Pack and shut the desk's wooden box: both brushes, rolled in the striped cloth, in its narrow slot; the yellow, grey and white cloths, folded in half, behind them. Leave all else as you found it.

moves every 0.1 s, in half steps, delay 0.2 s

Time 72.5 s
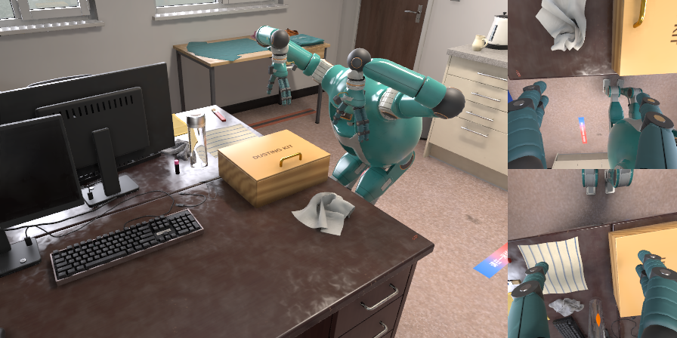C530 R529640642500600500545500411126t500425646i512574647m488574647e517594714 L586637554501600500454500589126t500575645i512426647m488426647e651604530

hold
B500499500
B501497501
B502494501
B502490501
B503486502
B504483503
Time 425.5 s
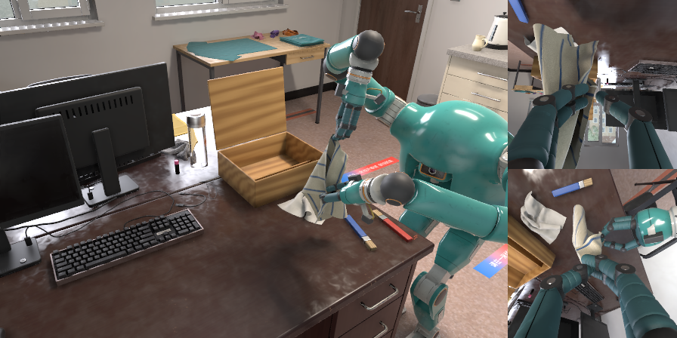C530 R560610484480597486507487401000t500497643i512493642m488504646e570584559 L554647468454555570417500445009t500513646i512487646m488487646e652634416

Lt500495500i500505500m500504500
Lt500495500i500505500m500504500
Lt500495500i500505500m500504500
Lt500495500i500505500m500505500
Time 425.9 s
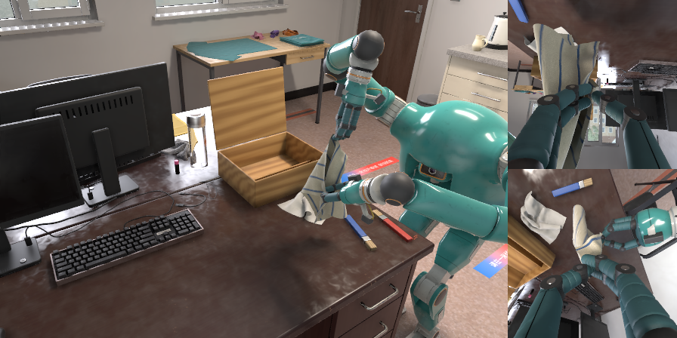C530 R560610484480597486507487401000t500497643i512493642m488504646e570584559 L554647468454555570417500445000t500507646i512492646m488491646e652634416

Li500506500m500505500
Lt500498499i500507499m500506499
Lt500496498i500503499m500503499
Lt500484492i500512494m500511495
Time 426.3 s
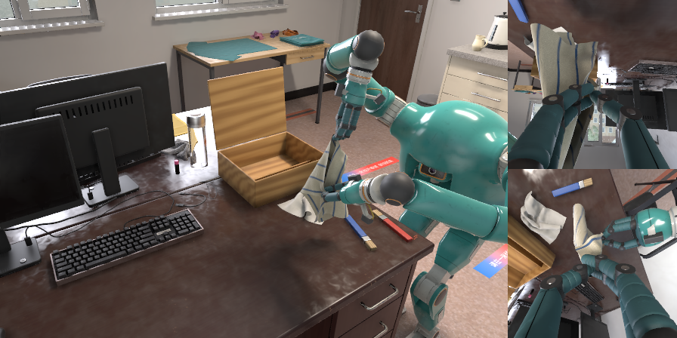C530 R560610484480597486507487401000t500497643i512493642m488504646e570584559 L554647468454554570417500445000t500505647i512494648m488493648e652634416

Lt500473485i500519489m500519490
Lt500468479i500524486m500524486
hold
Lt500473481
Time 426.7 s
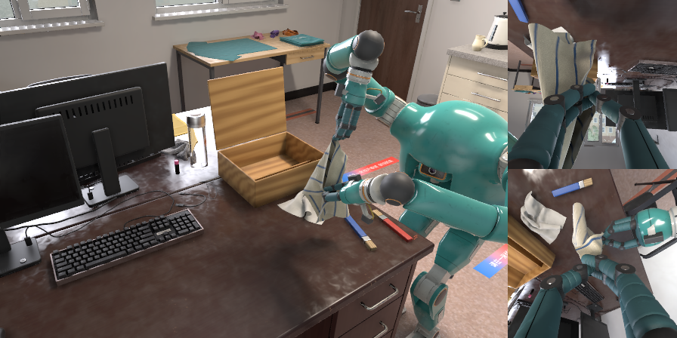C530 R560610484480597486507487401000t500497643i512493642m488504646e570584559 L554647468454554570417500445000t500502646i512497647m488495647e652634416

hold
Lt500475482
Lt500476483
hold
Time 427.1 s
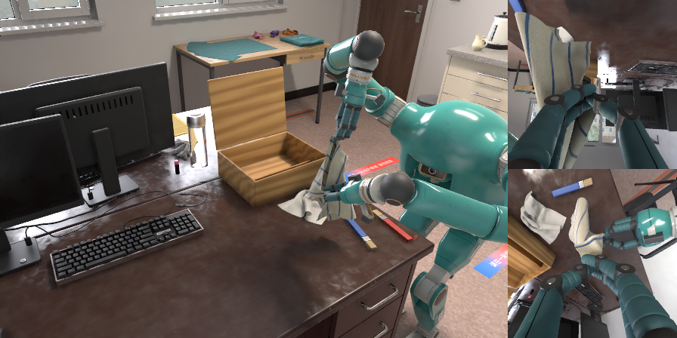C530 R560610484480597486507487401000t500497643i512493642m488504646e570584559 L554647468454554570417500445000t500498644i512497647m488496646e652634416

hold
hold
hold
hold
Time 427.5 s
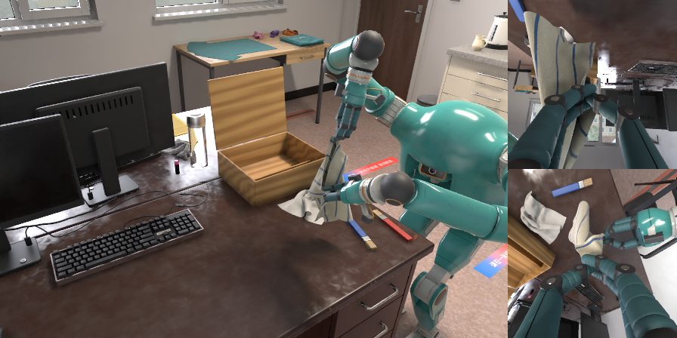C530 R560610484480597486507487401000t500497643i512493642m488504646e570584559 L554647468454554570417500445000t500498643i512498647m488496646e652634416

hold
hold
hold
R500500500500496502500 L502500500
